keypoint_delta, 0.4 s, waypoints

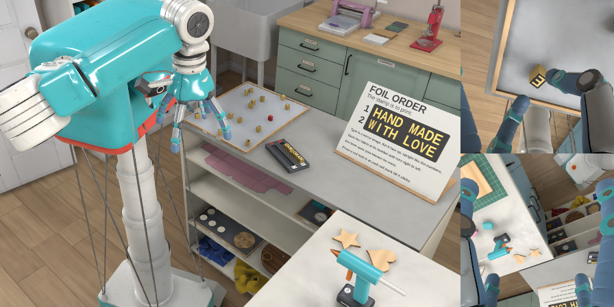R -70 466 696, 0 100 0, 37 0 93, 126, tips 0 -73 123, 72 0 123, 0 72 123, -72 0 123. L -132 934 1535, 1 100 0, 92 -1 38, 27, tips 0 20 123, 96 0 109, 0 -20 124, -96 0 109. Base. Camera 990, 0 61 79, 100 -1 0

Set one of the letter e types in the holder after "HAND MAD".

R500500500r500500500 L501509497495501501505501500i500500500m500500500r500500500 B500500500
